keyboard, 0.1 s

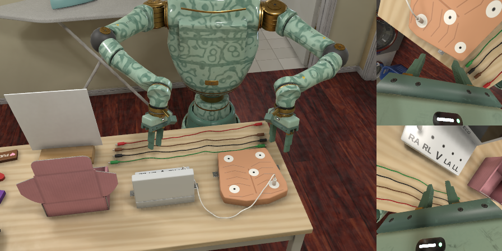R -144 967 1011, -14 95 -27, -60 -30 -74, 30. L 302 961 996, -3 98 -21, -49 17 85, 66. Base. Camera 1080, -2 66 75, 100 2 0

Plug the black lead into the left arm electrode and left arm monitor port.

R> a13 f2 w4 i3 q3 j4 L> a3 w13 i2 e1 l4
